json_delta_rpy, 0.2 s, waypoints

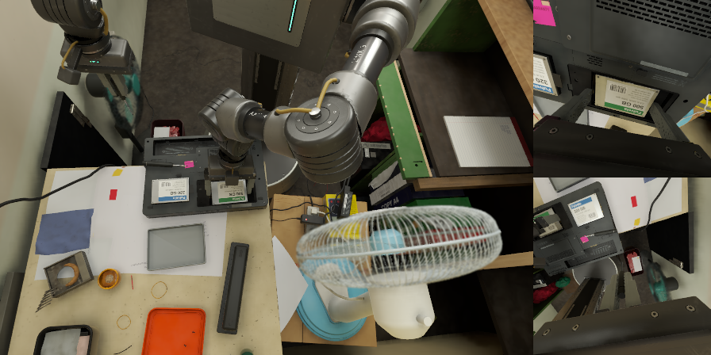R 372 -239 984, 0 0 -100, 34 -94 0, 10. L 438 45 767, 29 4 -96, -42 90 -9, 102. Base. Camera 681 157 1529, -38 -3 -92, -32 94 10

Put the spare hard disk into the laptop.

{"right": {"position": {"x": 0.0, "y": 0.1, "z": 0.3}, "grip": 0.00}, "left": {"position": {"x": 1.8, "y": -3.3, "z": -0.1}}, "base": {"forward": 0.1, "left": 0.0, "turn_left": 0.0}}
